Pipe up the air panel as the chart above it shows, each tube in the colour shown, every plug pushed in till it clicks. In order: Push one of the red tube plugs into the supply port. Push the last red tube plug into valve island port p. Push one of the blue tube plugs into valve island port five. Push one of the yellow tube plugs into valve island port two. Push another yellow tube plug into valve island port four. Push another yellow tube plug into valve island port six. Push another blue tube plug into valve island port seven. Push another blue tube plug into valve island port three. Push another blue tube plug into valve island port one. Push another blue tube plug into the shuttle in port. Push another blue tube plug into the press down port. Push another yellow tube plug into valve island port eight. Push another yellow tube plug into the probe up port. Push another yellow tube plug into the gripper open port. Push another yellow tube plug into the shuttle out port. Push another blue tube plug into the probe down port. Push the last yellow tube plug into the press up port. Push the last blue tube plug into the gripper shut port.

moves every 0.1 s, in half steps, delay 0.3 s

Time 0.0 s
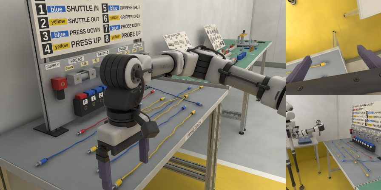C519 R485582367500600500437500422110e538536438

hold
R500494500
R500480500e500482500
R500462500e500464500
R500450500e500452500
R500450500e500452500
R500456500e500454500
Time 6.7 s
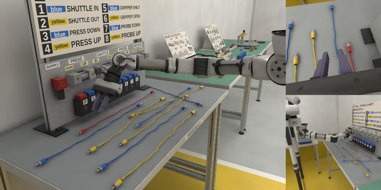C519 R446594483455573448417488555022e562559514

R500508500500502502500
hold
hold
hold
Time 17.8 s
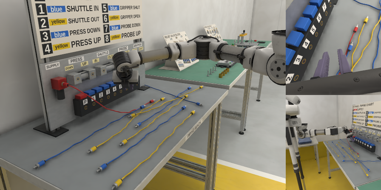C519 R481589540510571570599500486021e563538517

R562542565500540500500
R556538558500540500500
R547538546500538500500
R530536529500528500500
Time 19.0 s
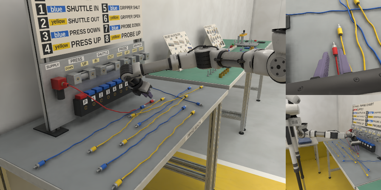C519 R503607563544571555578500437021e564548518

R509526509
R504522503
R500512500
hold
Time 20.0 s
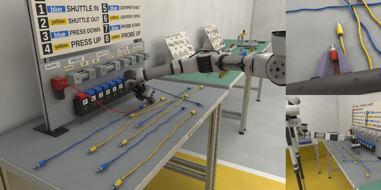C519 R507615567545571555577500436021e566553518

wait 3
R500482500
R498460498
R493434491500494500500
R487420482500486500500
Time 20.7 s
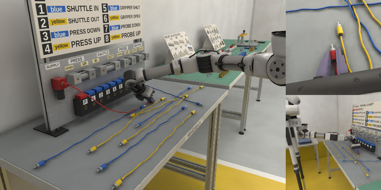C519 R507615567545571555577500436013e566552519

R478414470500476500500
R474418461500468498500e519420507
R467428454500464498500e512408500
R466438450500464500500e509422497
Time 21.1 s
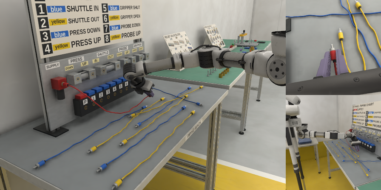C519 R505602564541571558581501441013e569543521

R462450445498464500500e511448498
R461458443498462500500e507462497
R457464438500462500500
R456468436500462500500
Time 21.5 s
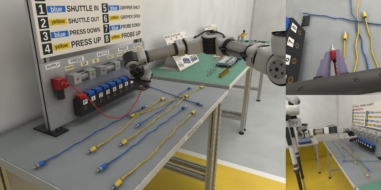C519 R498588555526570566593500464013e572528521

R452474433500462500500
R452478433500464500500
R452482433500464500500
R452484433500462500500
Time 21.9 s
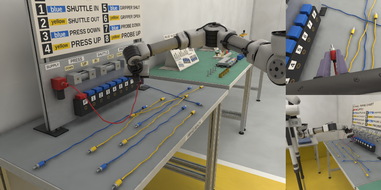C519 R490580542507570571599500490013e571523520

R452492433498462500500
R452496435498462500500
R449504439500462500500
R449512439500462502500
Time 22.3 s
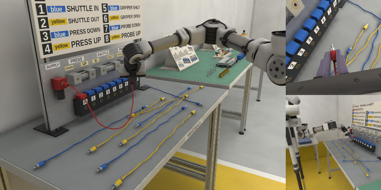C519 R480577528489570570599500516013e569520518

R447522441500464502500
R444530444500462500500
R444536448500462500500
R443540452500462500500
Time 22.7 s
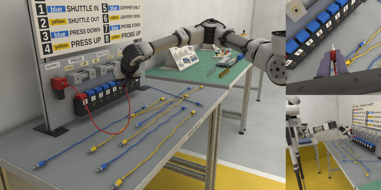C519 R470578516471571565591500541013e566521516

R442544458500462500500
R441548464500462500500
R442550472498462502500
R444550481498464502500
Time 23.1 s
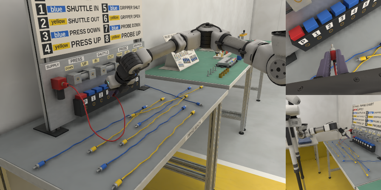C519 R457587504454571553575499566013e561526515

R446542493500470500500
R451530504500478500500
R462516512
R473506516
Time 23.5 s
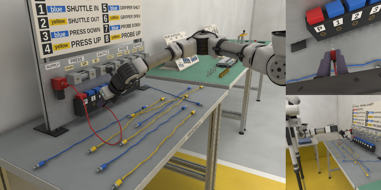C519 R446596500443571541559500581013e558534514

R484500510
hold
hold
hold
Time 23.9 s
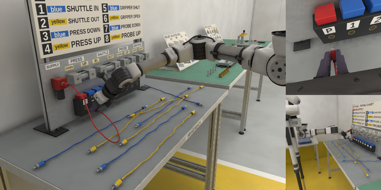C519 R439599502440571537553500585013e556536512

R492498509
R485498516
R483498516
R484500510e491498492
R484500510e493496493
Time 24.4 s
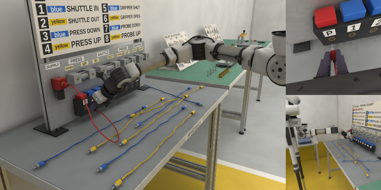C519 R438599503440571537553500585013e555536511

R484498512
R482498513
R482498513
R482498511
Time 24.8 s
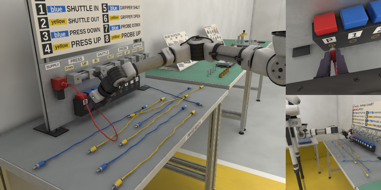C519 R434599506441572537553500585013e553536510

R489498506
R495498503
R502498500
R502498498
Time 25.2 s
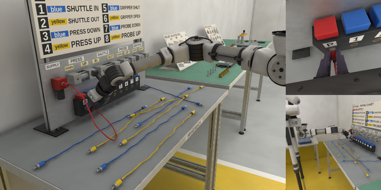C519 R433599506441572537553500585013e552537509

R502498498
hold
hold
hold
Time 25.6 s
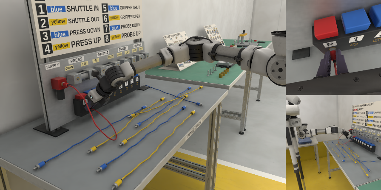C519 R433599506440571537553500585013e552537510

hold
hold
hold
hold
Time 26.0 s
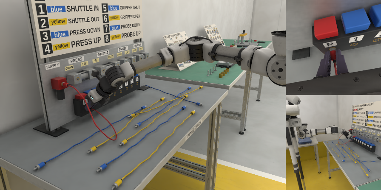C519 R433599506440571537553500585013e553537510

hold
hold
hold
hold
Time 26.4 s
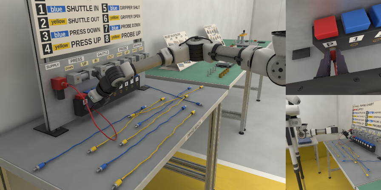C519 R433599506440571537553500585013e553537510

hold
hold
hold
hold
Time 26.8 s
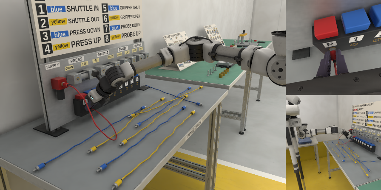C519 R433599506440571537553500585013e553537510

hold
hold
hold
hold
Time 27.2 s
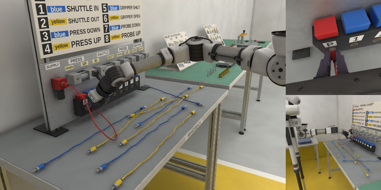C519 R433599506440571537553500585013e553537510

R502498498500500500515
R502498498500500500508
hold
hold
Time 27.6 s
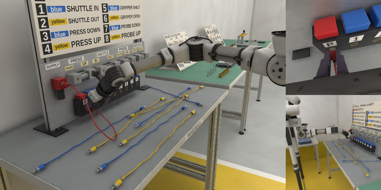C519 R433599506440571537553500585013e553537510

hold
hold
hold
hold
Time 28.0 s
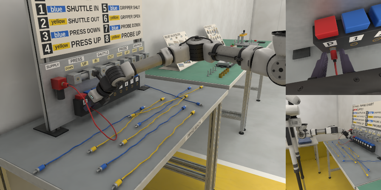C519 R434598506440571537553500585022e553537510

hold
hold
hold
hold
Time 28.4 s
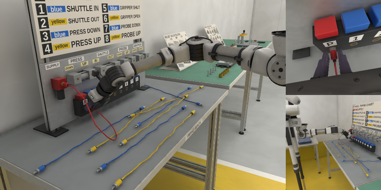C519 R434598506440571537553500585021e553537510

hold
hold
hold
hold
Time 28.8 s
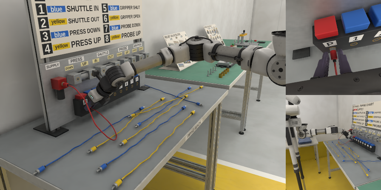C519 R434598506440571537553500585021e553537510

hold
hold
hold
hold
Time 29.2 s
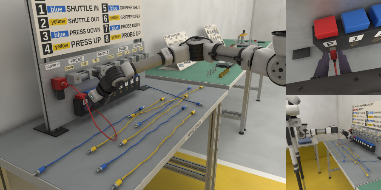C519 R434598506440571537553500585021e553537510

hold
hold
hold
hold
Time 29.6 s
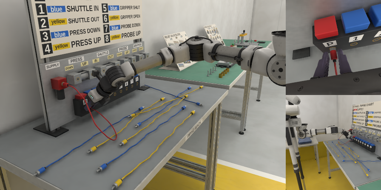C519 R434598506440571537553500585021e553537510

hold
hold
hold
hold
